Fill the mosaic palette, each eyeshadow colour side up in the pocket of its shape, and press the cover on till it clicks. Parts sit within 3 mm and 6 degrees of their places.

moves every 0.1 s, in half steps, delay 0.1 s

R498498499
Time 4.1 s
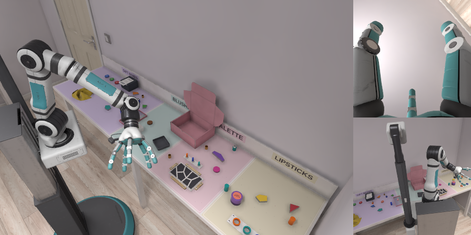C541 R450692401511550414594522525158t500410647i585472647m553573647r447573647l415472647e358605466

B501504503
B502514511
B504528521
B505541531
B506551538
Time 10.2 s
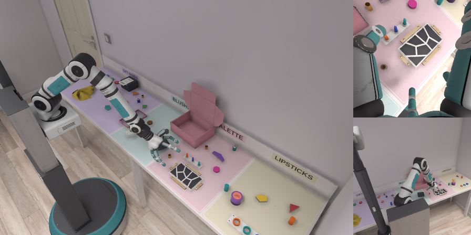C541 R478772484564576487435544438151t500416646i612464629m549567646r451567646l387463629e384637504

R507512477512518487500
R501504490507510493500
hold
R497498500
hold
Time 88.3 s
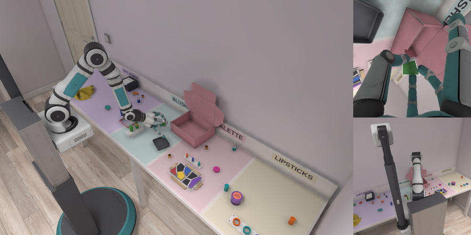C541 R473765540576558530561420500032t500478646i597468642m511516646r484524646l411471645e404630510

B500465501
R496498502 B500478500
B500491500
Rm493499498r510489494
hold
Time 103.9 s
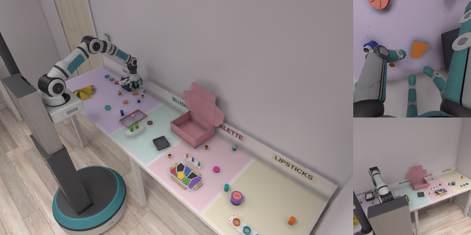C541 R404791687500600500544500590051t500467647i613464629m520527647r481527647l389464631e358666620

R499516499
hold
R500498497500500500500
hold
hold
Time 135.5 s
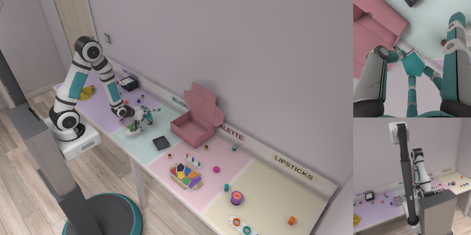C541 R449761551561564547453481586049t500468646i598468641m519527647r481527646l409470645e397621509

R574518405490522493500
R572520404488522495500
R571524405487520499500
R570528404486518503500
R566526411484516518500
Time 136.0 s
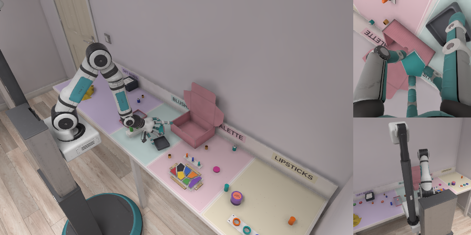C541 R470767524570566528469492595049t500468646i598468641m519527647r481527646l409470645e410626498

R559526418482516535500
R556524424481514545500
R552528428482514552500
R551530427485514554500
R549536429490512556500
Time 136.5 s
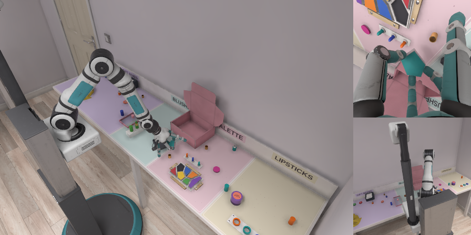C541 R484775504547588509482500598049t500468646i598468641m519527647r481527646l409470645e413628490

R546544426491512554500
R541552432493512546500
R534560442496510534500
R522558461498508520500
R509546481
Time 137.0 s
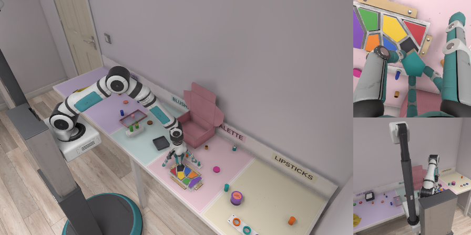C541 R496789485503600500493500600049t500468646i598468641m519527647r481527646l409470645e430647482

R501526496500502500500
R497510500
hold
hold
Rt500510496m493492496
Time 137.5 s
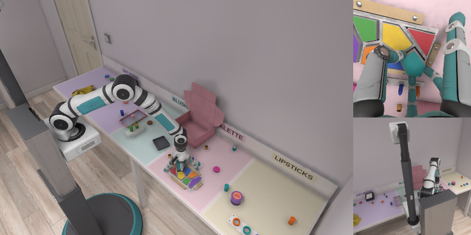C541 R497797483500600500495500600049t500468646i598468641m519527647r481527646l409470645e434654481

hold
hold
R496496502
hold
hold
R497498500
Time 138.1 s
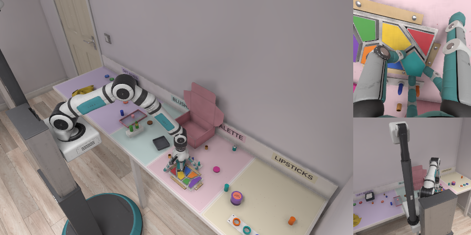C541 R497797483500600500495500600049t500468646i598468641m519527646r480527646l409470645e434654481

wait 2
R497500500500498500500
R497502500
R497504500500498500500
R497504500
hold
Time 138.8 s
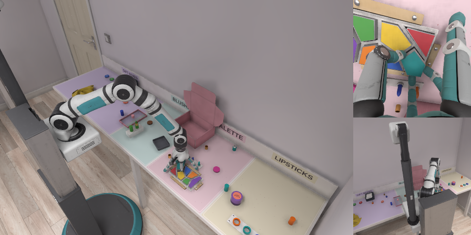C541 R497798483500600500494500600049t500468646i598468641m519527646r480527646l409470645e434654481

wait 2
Rt500496500m502503500r498503500l498499498
Rt500494500m502502499r498502499l496499498
Rt500494500m502502499r498502499l495499497
Rt500498500m502503500r498503500l495498497
Rt500501500m501502501l496499497
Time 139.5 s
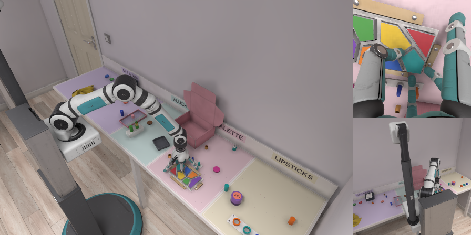C541 R497798483500600500494500600058t500462646i598468641m521529646r478529645l405469642e434655481

Rm501501501r499502501l496499497
Rl495499497
Rm500499500l495498496
Rl495498496
Rl496498497
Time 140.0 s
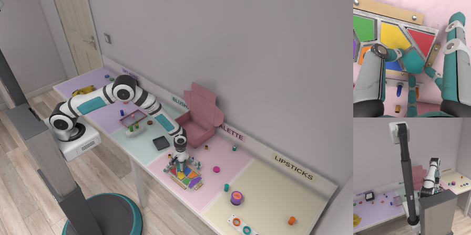C541 R497798483500600500494500600059t500464646i598468641m522530647r477531646l398467637e434655481

Rl494498496
Rl495498496
R500496500t500501500i515495488m499499500r501499500l492498494
R499478501t500504500m497496500r503496500
R493458505500498497500t500504500r505494500
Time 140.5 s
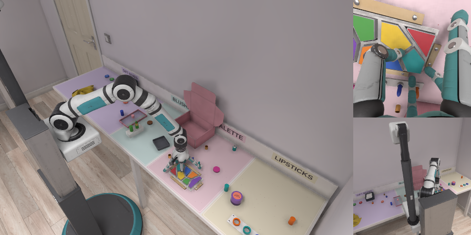C541 R497796483500600500494500600056t500465646i607465634m521529647r478530646l388464630e433653481

R478438524501492484500t500504500m497496500r506492500
R461430546502486472500t500504500m497496500r503496500
R449440559502482459500t500504500m497496500r502497500
R443458565505478450500t500502499m498498499r501498499l501500500
R442470563505474447500t500499500m500499500r500500501
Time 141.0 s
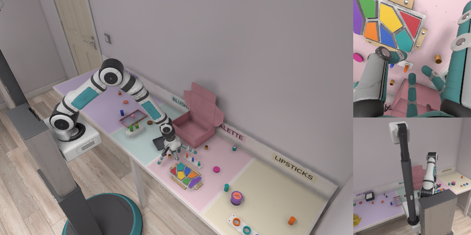C541 R489782494525597503482502598042t500471646i612464630m517523647r483523646l387464629e422636485

R445478560503474449500t500501500m499499500r500499500
R446484565503472449500t500508498i499500501m496494498r504495498l502500502
R447488563503470449500t500514494i496501503m492489494r508489494l503501503
R447488563502468450500t500499501i501500499m501501500r500500501l499500500
R438488573498464458500t500494503r497504502
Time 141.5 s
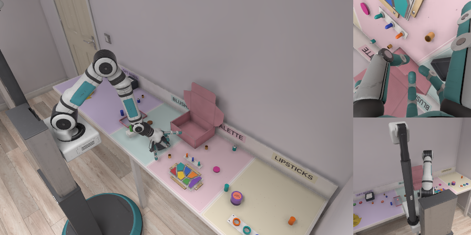C541 R475776512565574518459514590024t500480643i609464632m512516643r488517643l390464631e414630494

R429488587494458465500
R425490594489452476500m502503502
R425492597484452485500
R425494597481452488500
R425496597481452488500
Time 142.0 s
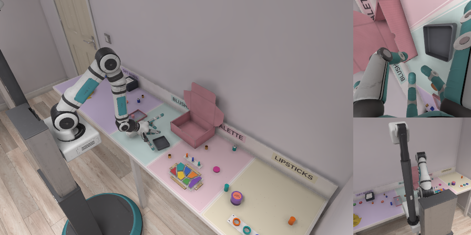C541 R453773540568560542429537560039t500472647i612464630m516523647r484522646l387464629e410634514

R426496595482452487500
R426498595482450487500
R428498596477450495500
R432498595469452504500
R441498582462458512500
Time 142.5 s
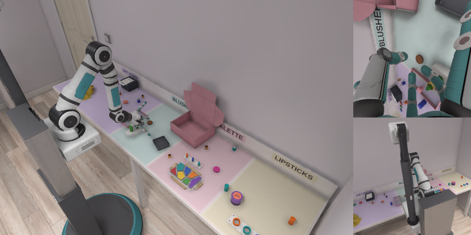C541 R432773568549568555415551513040t500472647i612464630m516523647r484522646l387464629e395630525

R452498570458466519500
R457498564456470522500
R457500564454470523500
R456502566454470523500
R455506567453472525500
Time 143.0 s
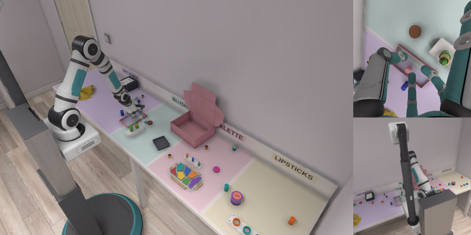C541 R419775587519593531410529468040t500472647i612464630m516523647r484522646l387464629e384625528

R451512571453474525500
R451526569460476520500
R456542560470480515500
R470546538483488509500
R488538513494496503500
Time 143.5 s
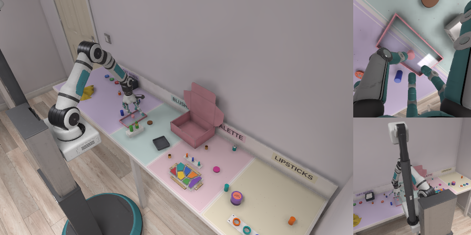C541 R407784604500600501416501445040t500472647i612464630m516523647r484522646l387464629e382641545

R499522499
hold
hold
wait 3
R501498496
hold
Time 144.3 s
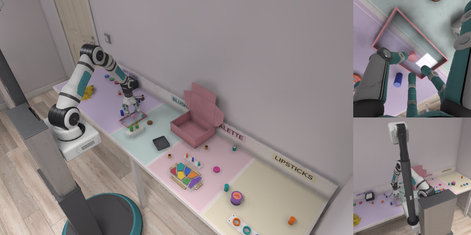C541 R406787604500600500416500445040t500472647i612464630m516523647r484522646l387464629e382643546

R501498496
hold
hold
R501512499
R501526499
R501534499500498500500
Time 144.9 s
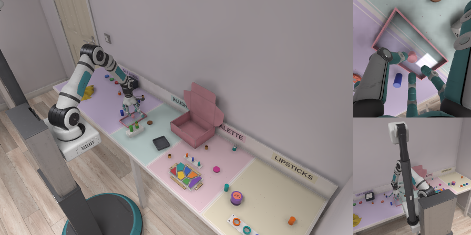C541 R407788604500600500416500445040t500472647i612464630m516523647r484522646l387464629e383644547

R500536497
R500530497
R500522497
R500510497
R498502496
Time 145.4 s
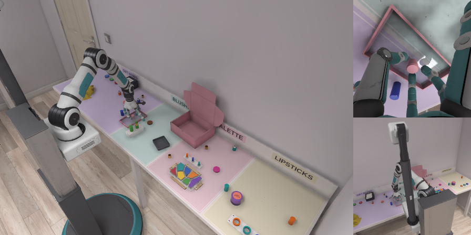C541 R407798604500600500417500445040t500472647i612464630m516523647r484522646l387464629e384651550

hold
hold
Rt500502500m499498500r501499500
Rt500505500m497495500r503496500
Rt500505500
Rt500505500m496495500r503496500
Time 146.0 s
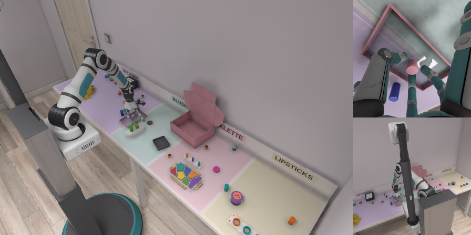C541 R407798604500600500417500445034t500476647i612464630m515520647r485520647l387464629e384651550

Rt500505500m496495500r503496500
Rt500505500m496495500r503496500
Rt500505500m496495499r503496500
Rt500501500m496495499r503496500
Rt500500499m499499499r503496500
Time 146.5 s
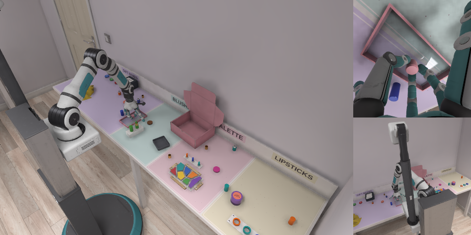C541 R407798604500600500417500445022t500481647i612464630m511515648r489515647l387464629e384651550

Rt500510495i498500501m494492495r505494496l501500501
Rt500521488i495502504m490486489r509488490l504501503
Rt500524485i494502505m487483487r511486488l507502506
R500494497t500519489i494502505m490486490r509488491
R500476497t500518490i494502505l506502505
R501454496i494502504l506502505
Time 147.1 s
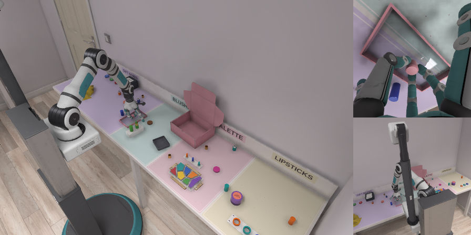C541 R407797604500600500417500445018t500483646i606466635m509514647r490514646l394465635e384649550

R509428487500504500500i494502504l506502505
R520410472500506500500t500519489i494502504m490485490r509487491l506502504
R538408450500512500500t500521486i493502504m489483488r511485489l503501502
R555418431503518500500t500524485i493502504m488481487r512484488
R569436419515522492500t500525484i493502504m487480486r513483487l502501501
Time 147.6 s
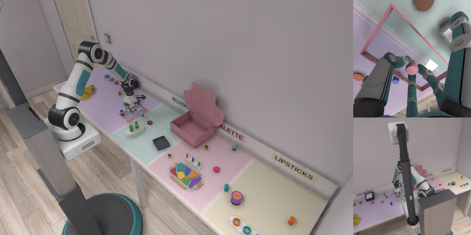C541 R411778598501600501414501449018t500483646i597468641m509514647r490514646l401468641e384636540

R573452412529526483500t500524484i494502503
R571464411537528474500l503501502
R569474416543530468500l503501502
R566484419544530467500
R566488419544530467500
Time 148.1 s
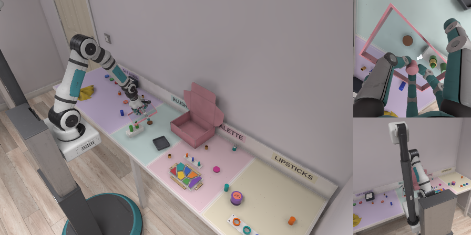C541 R431766576521594526407527476017t500483646i589471645m509514647r490514646l404469642e385620518

R574492413540534469500
R578494409534536472500
R581496406523538481500
R581500403512538492500
R581502403508538500500
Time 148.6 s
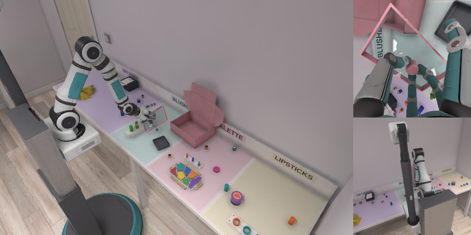C541 R452763553555573542417552519017t500484646i589471645m510514647r490514646l406470643e395620509

R579504405507538504500
R579508405505536507500
R578510403502536513500
R572510406497536524500
R567510412492532539500
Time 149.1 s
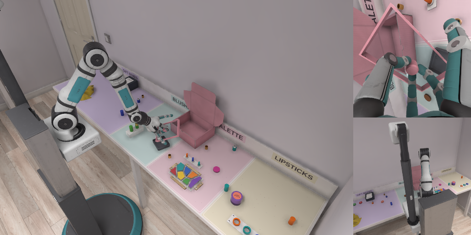C541 R475765525562574525426545550017t500484646i589471645m510514647r490514646l406470643e405622498

R560510420491528546500
R552510426491524546500
R545510433493520543500
R544512429495522541500
R547520416493522546500
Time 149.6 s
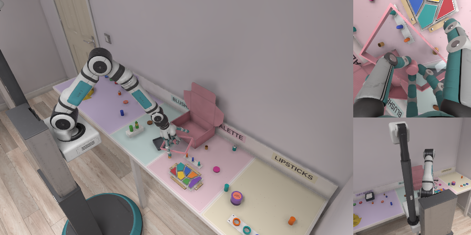C541 R491770502529596506428517568017t500484646i589471645m510514647r490514646l406470643e415629487

R550526404495524547500
R545536398497524533500
R537548398499522516500m488479485
R523558415499516504500
R513562439497512500500
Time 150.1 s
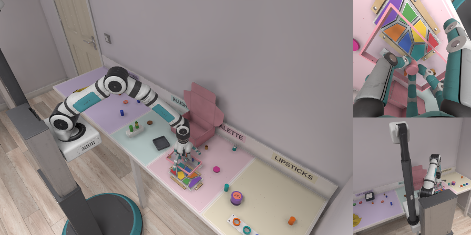C541 R502779477500600501441499581017t500484646i589471645m510514647r490514646l406470643e429645477

R506552467499506499500
R500538489
R497518497
R497504500
hold
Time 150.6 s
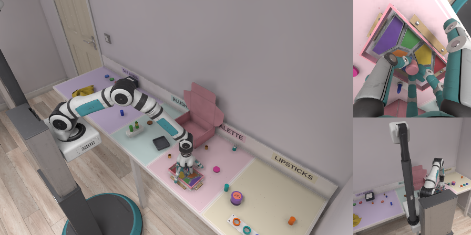C541 R504792468499600500445499584017t500483646i589471645m510513647r490514646l406470643e434655473

hold
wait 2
R496496502
R494496503
hold
hold
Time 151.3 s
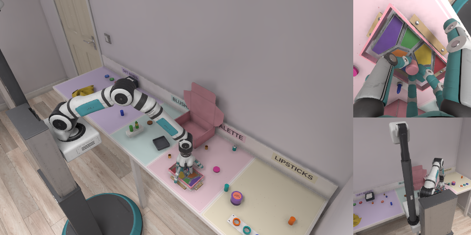C541 R503792469500600500445500584017t500483646i589471645m510513647r490514646l406470643e434654473

hold
R497500500497500503500
R497504500497500506500
R500512500
R499516499
R497514500
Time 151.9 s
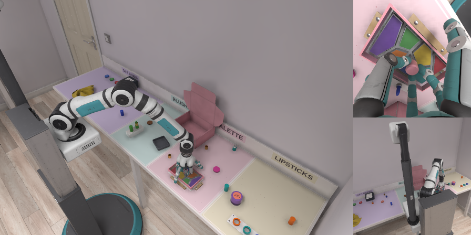C541 R503794469497600499445499584017t500483646i589471645m510513647r490514646l406470643e435657474

R497510500
R497504500
Rt500523485r512482486
hold
hold
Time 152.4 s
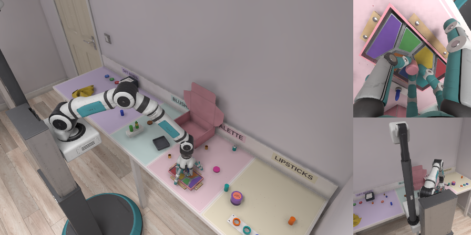C541 R503796469497600499445499584017t500483646i589471645m510513647r490514646l406470643e436659473

R497500500
R497502500
R497506500
R497512500
R497520500
R497526500
R497532500t500524484m486481486r512483487
R497534500
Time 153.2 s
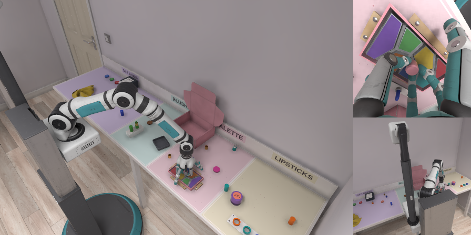C541 R503797469498600499445500584017t500484646i589471645m510514646r490514646l406470643e436660473

R497536500
hold
R497538500
hold
R496536502
R496534502
R496528502
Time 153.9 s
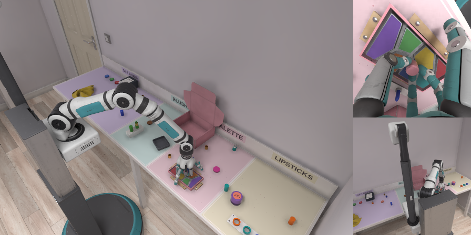C541 R504797469498600499445500584018t500484645i589471645m510514646r490514645l406470643e436660473

R496520502
R497512500
R497504500
R497498500
R497492500
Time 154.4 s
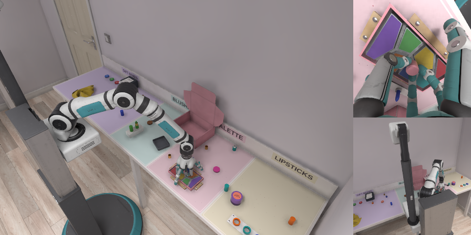C541 R504797469497600499445499584018t500484645i589471645m510514646r490514645l406470643e436659473

hold
R497490500
hold
hold
hold
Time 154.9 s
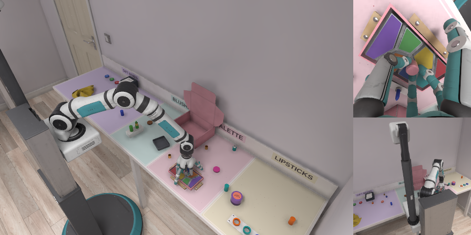C541 R503796469497600499445499584018t500484646i589471645m509514647r490514646l406470643e436659473

R497498500
R497502500
hold
hold
R496498502
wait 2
R497498500
Rt500519488m489483489r511486490
Rt500508496m496493496r504494497
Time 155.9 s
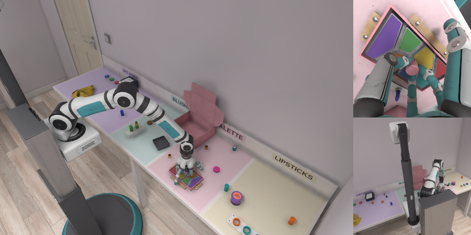C541 R504797469497600499445499584020t500483646i589471645m510515647r489515646l406470643e436659473

Rt500499500m500501500r499500500
hold
Rm500501500r500501500
R497500500t500500499r500501499
Rt500498499m502502499r499502499
Rt500493500i507498497m505506500r496506500l495498497
Rt500488500i515495492m508510499r494508500l490497493
Rt500487501i516495490m506508500r495507501l487496491
Rt500489501i512496492r496505501l489496491
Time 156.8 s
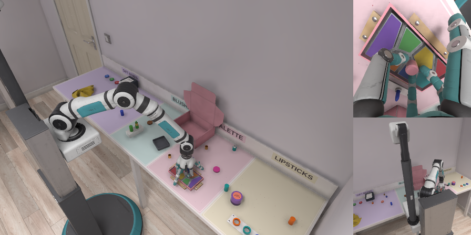C541 R503797469497600499445499584037t500473645i600468640m515522646r485521645l399468639e436659473

Rt500493501i508497493m501501501l492497493
Rt500497501i508497493m501501501l493498494
Rt500505499i504499496m498497499r502497499l497499497
Rt500513495i497501502m494491495r506492496l504501503
Rt500520491i494502505m490486492r510486493l506502505
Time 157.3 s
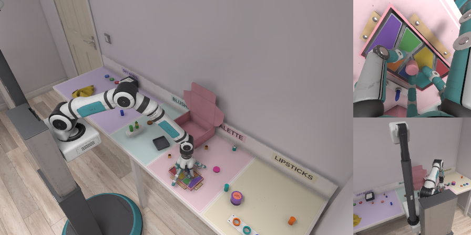C541 R503797469497600499445499584037t500472645i610464631m515522645r485521645l390464631e436659473

R497496500t500514494i494502505m493489495r508489495l506502505
R497480500t500491505i505498496m505507504r495507504l495498496
R496460499503500497500t500487507m508511506r492511505
R489444500502500480500t500487506i506498495m508511505r492511505
R477442501498500460500t500496502m503504502r497505502
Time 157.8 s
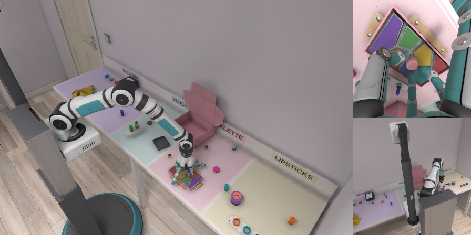C541 R503792469500600500445500584040t500471646i612463630m516522646r484522646l388463630e435656473

R470448503496500448500t500501500r500501500
R470456503496500445500m499499499r501499499
R472462501496500445500
R470466503496500445500
R469468501496500445500
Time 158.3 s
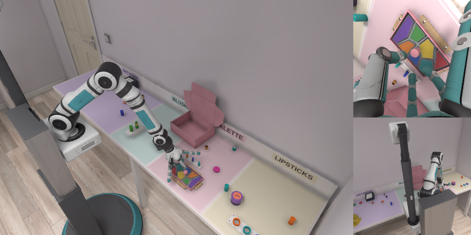C541 R497778470552585497454531583044t500470647i613463629m517524646r483524647l387463629e419633474

R469468501498500446500
R466468501498500449500
R467470500497500462500
R473474500499500477500
R486484501
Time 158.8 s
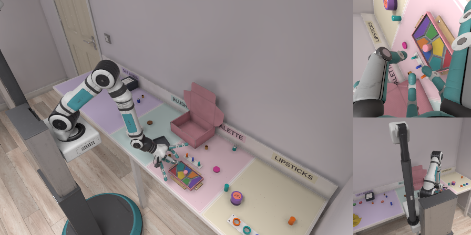C541 R489769470580559495469548582044t500470647i613463629m517524646r483524647l387463629e419632474

R494494500500500497500
hold
hold
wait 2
R500500497
hold
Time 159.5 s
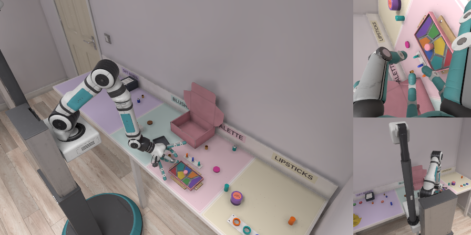C541 R488768470581558495470549582044t500470647i613463629m517524646r483524647l387463629e418632474

hold
hold
hold
hold
hold
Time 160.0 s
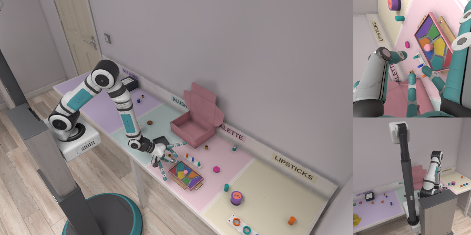C541 R489768470581558495470549582044t500470647i613463629m517524646r483524647l387463629e419632474

hold
hold
hold
hold
hold
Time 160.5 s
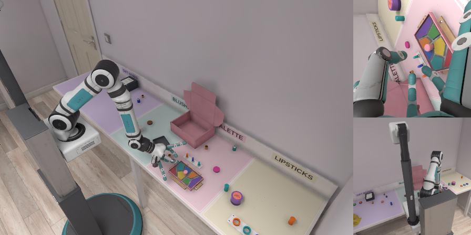C541 R489768470581558495470549582044t500470647i613463629m517524646r483524647l387463629e419632474

done
